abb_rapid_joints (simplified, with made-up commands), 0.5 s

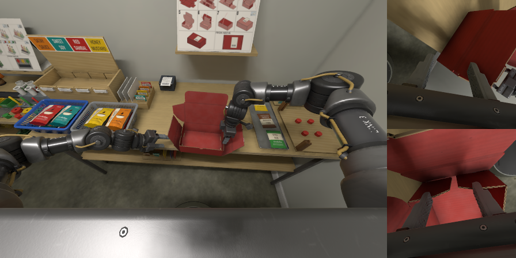R joints 85 25 -106 98 -70 -7 78, 509 -171 936, 2 4 -100, -100 9 -2, 68. L joints 55 54 -89 117 -21 -17 -26, 470 152 940, 36 -67 -66, 31 -58 76, 57. Torso joints 847. Base. Head 0 54. Camera 122 1 1533, 59 0 -81, 0 -100 0
T_ROB_R: MoveAbsJ [85.2,24.7,-106.3,97.7,-69.7,-7.3,77.5], v10, fine, tool0;
T_ROB_R: g_MoveTo 67.7;
T_ROB_L: MoveAbsJ [55.4,53.8,-89.3,116.8,-21.4,-16.7,-25.5], v10, fine, tool0;
T_ROB_L: g_MoveTo 56.8;
Set_torso [846.5];
Set_base [0.0,0.0,0.0];
Set_head [0.0,54.0];

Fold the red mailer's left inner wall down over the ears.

T_ROB_R: MoveAbsJ [84.6,24.5,-106.6,96.9,-69.4,-7.3,76.9], v10, fine, tool0;
T_ROB_R: g_MoveTo 67.8;
T_ROB_L: MoveAbsJ [62.1,41.5,-89.9,99.3,-29.7,8.3,-36.7], v150, fine, tool0;
T_ROB_L: g_MoveTo 56.9;
